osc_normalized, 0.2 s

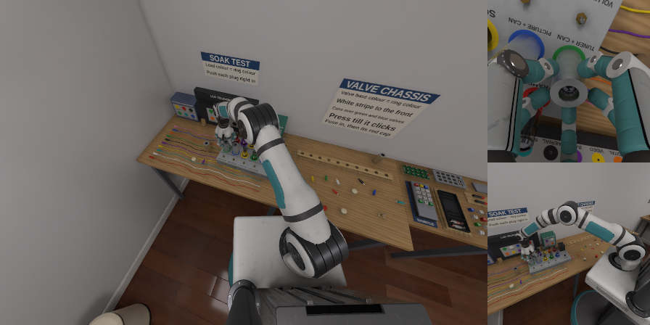R 680 286 123, 0 0 -100, 83 55 0, 44, tips 0 -29 146, 27 -9 146, 18 24 145, -18 25 146, -28 -9 146. Base. Camera 14 188 912, 55 -1 -84, -2 -100 0

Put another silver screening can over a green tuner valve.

[0.002, -0.005, 0.042, 0.000, 0.000, 0.000, 0.38, 0.000, 0.008, -0.002, 0.000, 0.000, 0.000, -0.007, -0.009, -0.002, 0.002, -0.007, -0.003, 0.000, 0.000, 0.000, 0.000, 0.000, 0.000]
